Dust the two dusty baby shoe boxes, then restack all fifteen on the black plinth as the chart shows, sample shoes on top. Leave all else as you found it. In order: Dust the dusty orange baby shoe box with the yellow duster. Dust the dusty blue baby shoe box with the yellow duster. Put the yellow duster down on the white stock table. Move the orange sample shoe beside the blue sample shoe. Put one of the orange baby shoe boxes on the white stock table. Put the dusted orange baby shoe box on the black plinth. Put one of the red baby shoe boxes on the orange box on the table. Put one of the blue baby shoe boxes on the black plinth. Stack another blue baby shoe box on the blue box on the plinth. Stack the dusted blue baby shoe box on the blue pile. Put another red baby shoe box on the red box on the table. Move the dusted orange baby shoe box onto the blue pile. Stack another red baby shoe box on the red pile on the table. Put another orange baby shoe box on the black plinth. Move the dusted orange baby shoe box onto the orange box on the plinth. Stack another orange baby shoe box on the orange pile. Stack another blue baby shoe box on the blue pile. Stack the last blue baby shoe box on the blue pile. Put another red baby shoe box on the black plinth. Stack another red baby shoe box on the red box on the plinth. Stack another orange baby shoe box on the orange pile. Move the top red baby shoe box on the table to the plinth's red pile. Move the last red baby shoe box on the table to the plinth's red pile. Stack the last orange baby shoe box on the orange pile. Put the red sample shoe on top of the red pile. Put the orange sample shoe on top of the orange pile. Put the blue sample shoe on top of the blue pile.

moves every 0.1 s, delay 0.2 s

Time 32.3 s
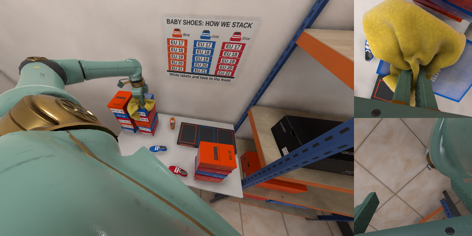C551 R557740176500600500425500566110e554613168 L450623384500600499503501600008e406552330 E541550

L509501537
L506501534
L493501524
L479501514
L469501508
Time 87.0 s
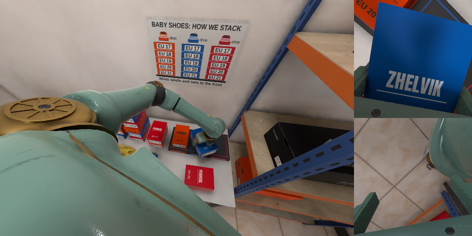C551 R557740176500600500425500566110e554613168 L537660337495598521598501520098e477572337 E541550

L507537531501523499500
L506543522501517499500
L503539511501510499500
L501530504
L501521500500501499500
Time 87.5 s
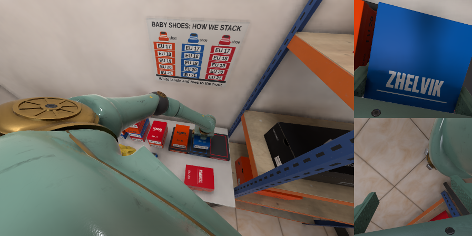C551 R557740176500600500425500566110e553613168 L539679352503598521598501482098e481582329 E541550

L501514499
L500508499
L500505499500500500512
L500503500
hold
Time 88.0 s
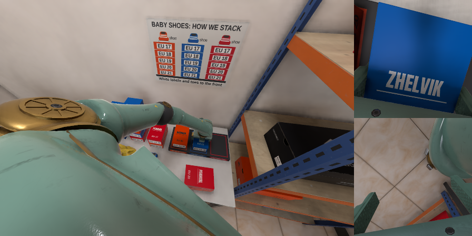C551 R557740176500600500425500566110e554613168 L539686352504598521598500481098e485586324 E541550

L500500499
hold
hold
L500491500
L500481500
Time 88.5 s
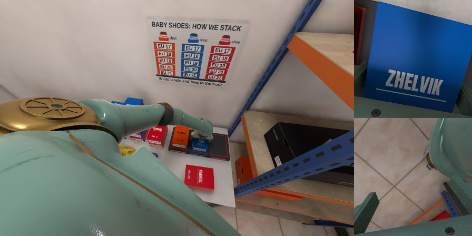C551 R557740176500600500425500566110e554613168 L540687352504598521598500481110e485586323 E541550

L499467500
L495457500500498500500e480474528
L483453503499490500500e473470529
L470456506498482501500
L459461508497476501500
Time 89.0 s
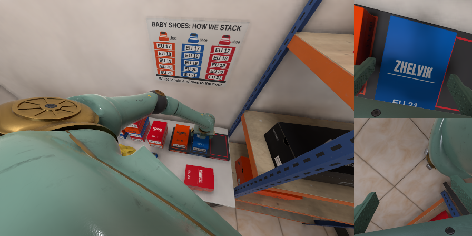C551 R557740176500600500425500566110e553613168 L537669352503598522599500487110e475576335 E541550

L452467509497471501500
L448471509497469500500
L448471509497469500500
L449471509497469500500
L449471510497468500500
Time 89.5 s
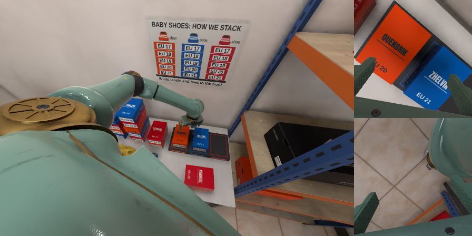C551 R557740176500600500425500566110e554613168 L510649357494598516591499542110e452563344 E541550

L449471510497468500500
L449471509497469500500
L450471508498469499500
L450471509498468499500
L450471510498468499500
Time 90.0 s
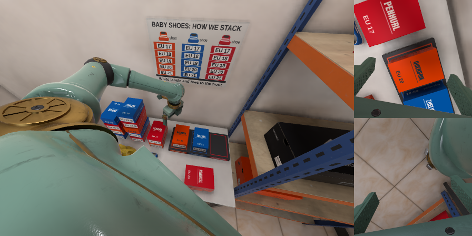C551 R557740176500600500425500566110e554613168 L486635362489599508558499581110e428552342 E541550

L450471509498469499500
L450471509499469498500
L450473510499468498500
L448480510499468499500
L448487510500468499500
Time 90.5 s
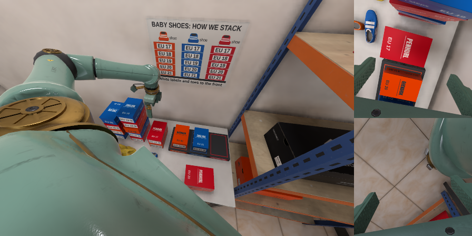C551 R557740176500600500425500566110e554613168 L460620367491600501504500600110e406543331 E541550

L449493510500468498500
L449497511500467498500
L449500511501468498500e483496481
L450500511502468499500e484498482
L450500510502468499500e487499485
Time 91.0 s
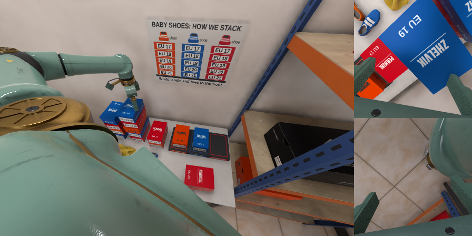C551 R557739176500600500425500566110e554613167 L430616372496600497442500581110e394538319 E541550

L450500510501469499500
L449501511502469499500
L450503511502469499500
L454513510502471500500
L460524509502475500500
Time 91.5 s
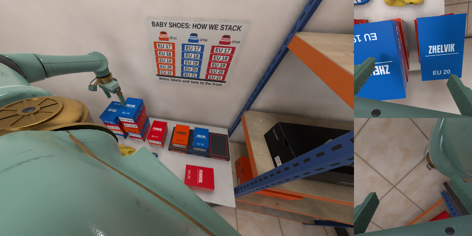C551 R557740176500600500425500566110e554613168 L406617377500600498409501541110e389537313 E541550

L475531506502484500500
L489530502
L498519500501499501500
hold
hold
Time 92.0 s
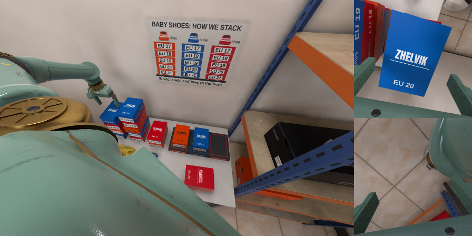C551 R557740176500600500425500566110e554613168 L394630380500600500401500517110e392539317 E541550

hold
hold
hold
L501500500
hold
hold
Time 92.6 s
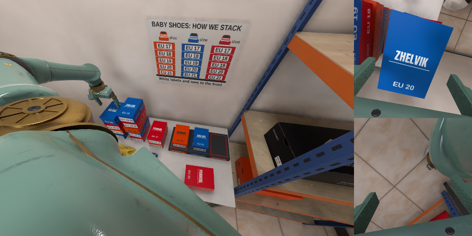C551 R557740176500600500425500566110e554613168 L394630380500600501401500517110e392539317 E541550

hold
L502510500499502500500
L503521501499504500500
L503530502500504500500
L502534501
L501529500
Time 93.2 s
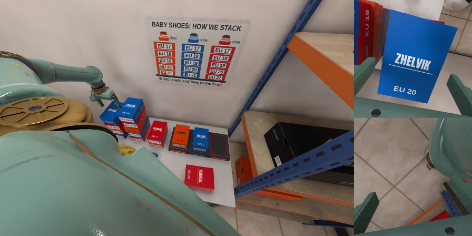C551 R557740176500600500425500566110e554613168 L395638380500600500402500521110e396542322 E541550

L500521500
L500514500
L500510499
L500506499
L500504500
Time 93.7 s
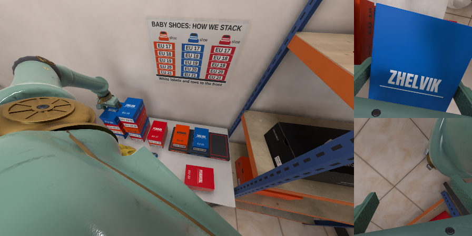C551 R557740176500600500425500566110e554613168 L395649380500600500402500521110e402546327 E541550

hold
L500500500
hold
L500500499500500500491
hold
L500499500500500500493
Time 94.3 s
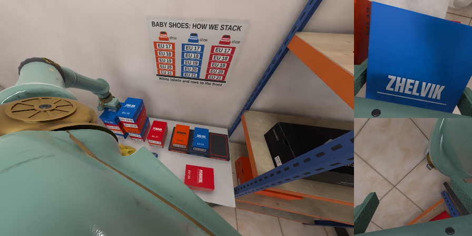C551 R557740176500600500425500566110e554613168 L396651380500600500402500521110e402547327 E541550

hold
L500499500
hold
L500497500
L500492500
L500487500
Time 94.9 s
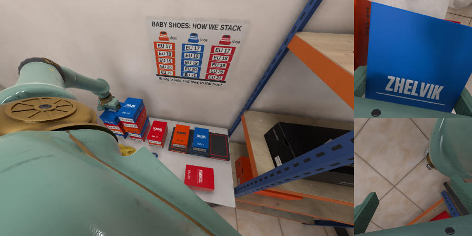C551 R557740176500600500425500566110e554613168 L396651380500600500402500521098e402547327 E541550

L500483500
L500482499
L501484500
L500489500
hold
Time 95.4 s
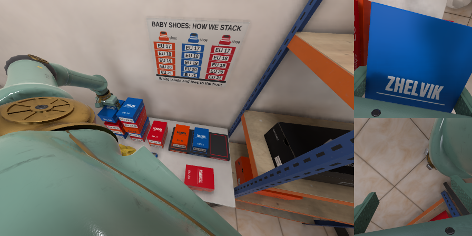C551 R557740176500600500425500566110e554613168 L395643380500600500402500521098e398543324 E541550

hold
hold
L500488499
L501474499
L501459499
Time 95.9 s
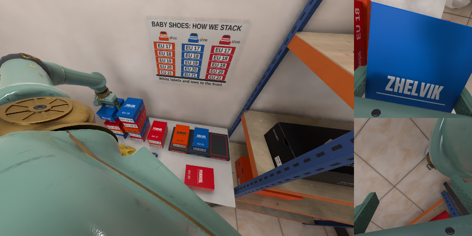C551 R557740176500600500425500566110e554613168 L395641380500600500402500521098e397542322 E541550

L503450499500502500500
L512449497500508500500
L525455495499515499500e490494486
L538472493499523500500e495500493
L549487490499529500500
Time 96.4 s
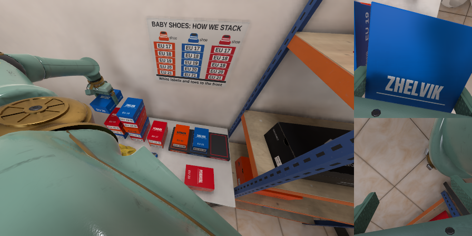C551 R558740176500600500425500566110e554613168 L399619380500600501404499529098e389536312 E541550

L553497489500532500500
L553499489500532499500
L553499488499532499500
L552499488499532500500
L552500489500532500500
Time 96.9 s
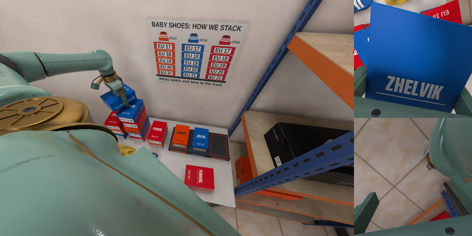C551 R557740176500600500425500566110e554613168 L424614375500600500433500574098e391537315 E541550

L552500489500532499500
L551499489500532499500
L551499489500532500500
L552501488500532500500
L551505488500531500500
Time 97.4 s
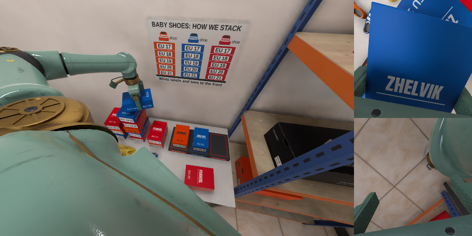C551 R557740176500600500425500566110e554613168 L452614369500600500486500599098e400540326 E541550

L551514489500531499500
L550522489500530499500e535511524
L549527489500530500500
L548529490501530500500
L547530490500529499500
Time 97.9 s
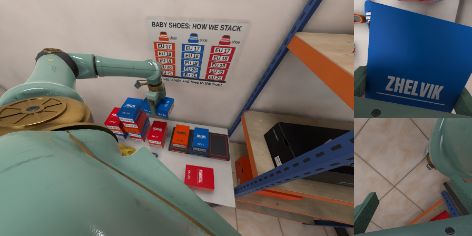C551 R557740176500600500425500566110e554613168 L479621363500600500543501590098e418546338 E541550

L547530490500529499500
L547530490501529499500
L547530490501529499500
L547530490501529499500
L547530490501529499500
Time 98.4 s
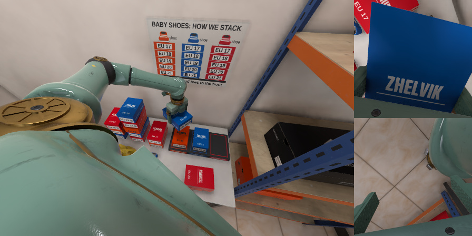C551 R557740176500600500425500566110e554613168 L504638358499600499584501554098e441558344 E541550

L547530491501529499500
L547531491501528499500
L545533491501527500500e551521485
L540534492501525500500
L527533495501517499500
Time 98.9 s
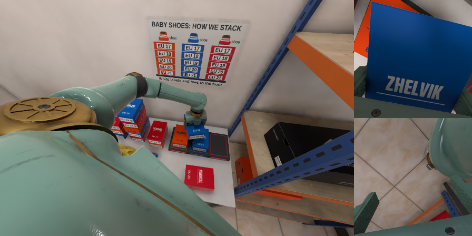C551 R557740176500600500425500566110e554613168 L529655352499600499600501503098e468570340 E541550

L513529498501508499500
L504522501
L501515502501500499500
L500509502
L499506501501500500512
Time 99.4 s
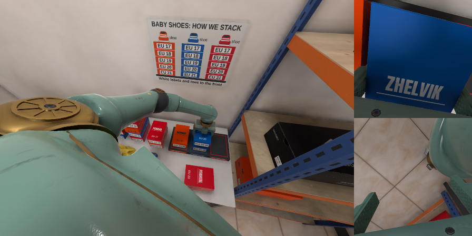C551 R557739176500600500425500566110e554613167 L540670350499600499598501481098e481579331 E541550

hold
L499500500500500500500
hold
L500500500
hold
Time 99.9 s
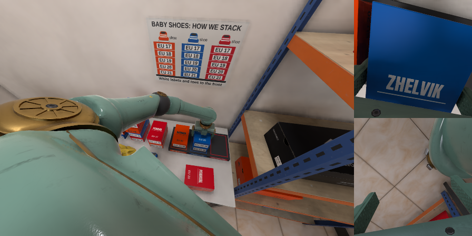C551 R557740176500600500425500566110e554613168 L539672350500600500598500481110e481580331 E541550

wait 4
L499499500
hold
hold
hold
L500492500
L499481500
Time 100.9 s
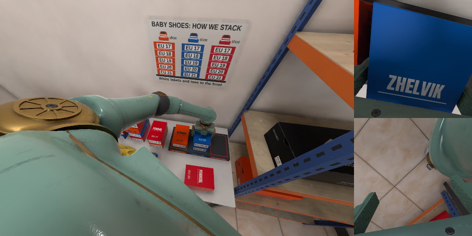C551 R557740176500600500425500566110e554613167 L539672350500600500598500481110e481580331 E541550

L498468500
L496458501
L485456503e474473521
L472458506
L460466509
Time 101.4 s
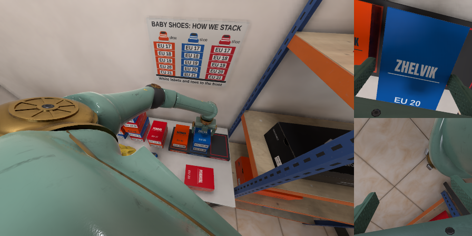C551 R557740176500600500425500566110e553613167 L538657351500600501598500481110e472570339 E541550

L454472510
L451475511
L451475511
L451476510
L451476511
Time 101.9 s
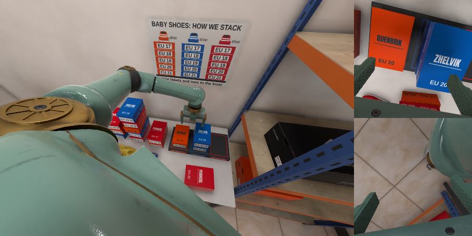C551 R557739176500600500425500566110e554613167 L516640356500600501598500481110e447559345 E541550

L450476511
L451476511
L451476511
L451476512
L451477512
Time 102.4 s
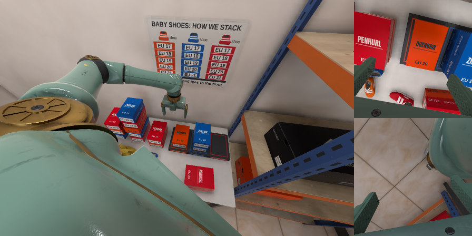C551 R557739176500600500425500566110e554613167 L490628361500600501598500481110e422550340 E541550

L449478512
L448483511
L448489512
L447495512
L446498512
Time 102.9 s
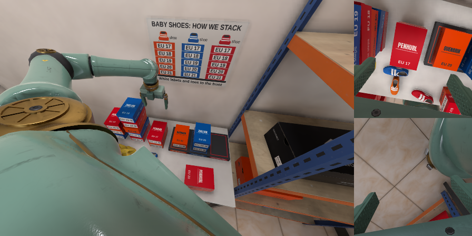C551 R557739176500600500425500566110e554613167 L464617367500600500598500481110e403542329 E541550

L446499512
L447499512
L454499511
L465499508
L480500504
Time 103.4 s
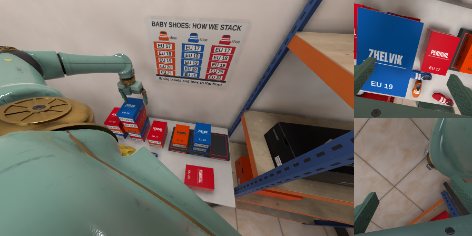C551 R557739176500600500425500566110e554613167 L436616374500600500598500481110e394537319 E541550

hold
hold
L501499500
L501501499
L500510496
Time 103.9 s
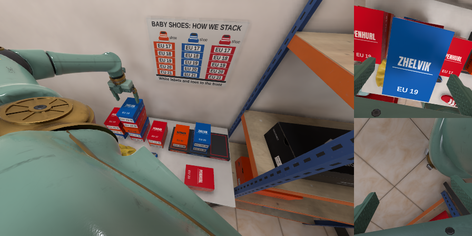C551 R557739176500600500425500566110e554613167 L428616375500600500598500481110e393536318 E541550

L500520493
L500529494
L500533496
L500529498
L501521499
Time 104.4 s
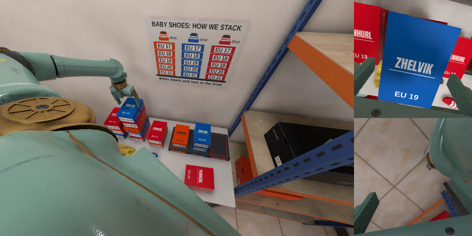C551 R557739176500600500425500566110e554613167 L428625373500600500598500481110e394538320 E541550

L500514499
L500509500
L500506500
L500504500
hold
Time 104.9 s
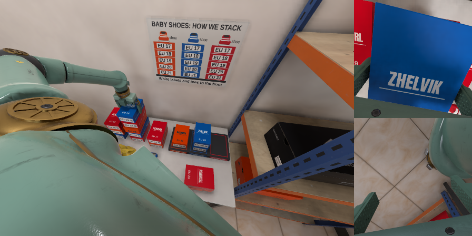C551 R557739176500600500425500566110e554613167 L429635373500600500598500481110e396540322 E541550

hold
L500500499500500500491
hold
L500500500500500500493
hold
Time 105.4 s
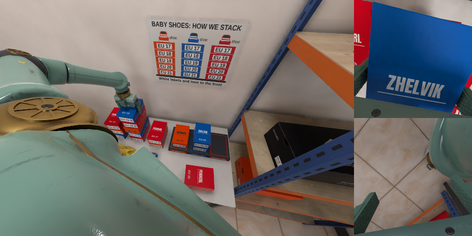C551 R557739176500600500425500566110e554613167 L429636372500600500598500481101e397540322 E541550

L500499500
L500495500
L500489500
L500484500
L500481500
